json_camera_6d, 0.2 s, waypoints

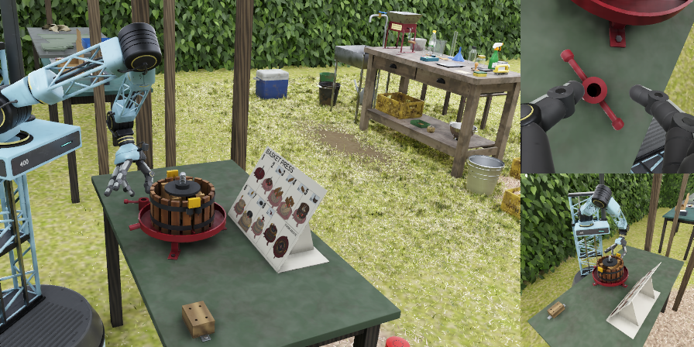R -452 60 1936, 29 95 -12, -60 8 -80, 55, tips 0 -40 176, 30 125 157, 0 38 178, -30 121 160. Base. Camera 909, 6 -92 -38
{"arm": {"position": [-0.452, 0.060, 1.936], "rotation": [0.744, -0.309, -0.592, -0.600, 0.082, -0.796], "gripper": 0.055, "thumb": [0.000, -0.040, 0.176], "index": [0.030, 0.125, 0.157], "middle": [0.000, 0.038, 0.178], "ring": [-0.030, 0.121, 0.160]}, "base": [0.000, 0.000, 0.000]}

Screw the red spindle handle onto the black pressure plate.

{"arm": {"position": [-0.452, 0.059, 1.935], "rotation": [0.744, -0.309, -0.592, -0.600, 0.082, -0.796], "gripper": 0.055, "thumb": [0.000, -0.041, 0.176], "index": [0.030, 0.126, 0.157], "middle": [0.000, 0.038, 0.178], "ring": [-0.030, 0.125, 0.157]}, "base": [0.000, 0.000, 0.000]}
